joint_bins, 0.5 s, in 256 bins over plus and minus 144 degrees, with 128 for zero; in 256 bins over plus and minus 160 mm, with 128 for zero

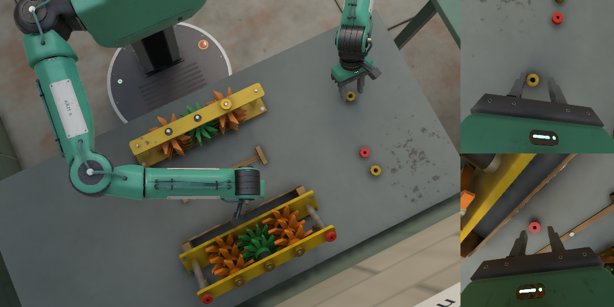R joints 87 8 -99 74 90 -80 -84, 637 37 49, 0 0 -100, -50 -86 -1, 44. L joints 100 89 -117 122 60 -52 -137, 509 468 59, 50 0 -87, -1 -100 -1, 47. Torso joints 628. Base. Camera 712 -60 1367, -14 8 -99, 43 90 1

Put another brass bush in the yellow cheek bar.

128 128 128 128 128 128 128 101 128 128 128 128 128 128 128 109 128 128 128 128
